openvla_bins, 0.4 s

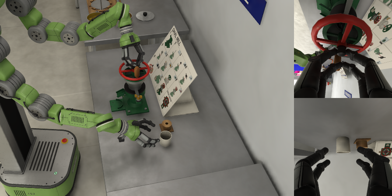R 26 170 1540, 81 26 52, -21 -70 68, 73, tips 19 -44 147, 18 44 147, -18 45 147, -18 -44 147. L -51 -160 1587, 27 95 15, 89 -31 34, 16, tips 19 12 146, 18 -20 148, -18 -7 144, -18 5 144. Base. Camera 1290, 1 -70 -71

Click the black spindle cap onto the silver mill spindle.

128 128 128 128 128 128 148 128 128 128 128 128 128 128 128 128 128 128 128 128 128 128 128 128 128 48 128 134 129 128 122 128 128 122 129 128 134 129 128 128 128
